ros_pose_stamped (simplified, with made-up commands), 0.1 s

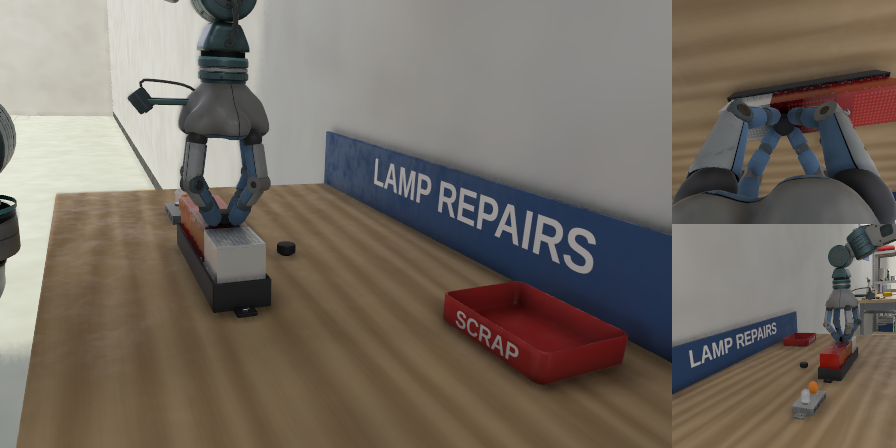R 465 -110 949, 0 0 -100, 78 62 0, 21, tips 0 -20 157, 20 0 157, 0 20 157, -20 0 157. Base. Camera 340 -815 1130, 36 90 -27, 93 -36 5
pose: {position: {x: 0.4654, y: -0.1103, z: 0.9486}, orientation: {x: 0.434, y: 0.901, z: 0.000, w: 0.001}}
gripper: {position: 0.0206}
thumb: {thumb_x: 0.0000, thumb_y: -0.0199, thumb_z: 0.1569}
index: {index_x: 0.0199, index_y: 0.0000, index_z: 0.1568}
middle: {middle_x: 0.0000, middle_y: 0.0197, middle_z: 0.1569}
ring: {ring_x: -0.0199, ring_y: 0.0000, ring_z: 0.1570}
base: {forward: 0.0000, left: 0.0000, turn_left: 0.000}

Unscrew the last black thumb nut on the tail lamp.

pose: {position: {x: 0.4654, y: -0.1103, z: 0.9515}, orientation: {x: 0.177, y: 0.984, z: 0.000, w: 0.001}}
gripper: {position: 0.0059}
thumb: {thumb_x: 0.0000, thumb_y: -0.0009, thumb_z: 0.1469}
index: {index_x: -0.0078, index_y: 0.0000, index_z: 0.1398}
middle: {middle_x: 0.0000, middle_y: -0.0081, middle_z: 0.1397}
ring: {ring_x: 0.0086, ring_y: 0.0000, ring_z: 0.1396}
base: {forward: 0.0001, left: 0.0000, turn_left: 0.000}
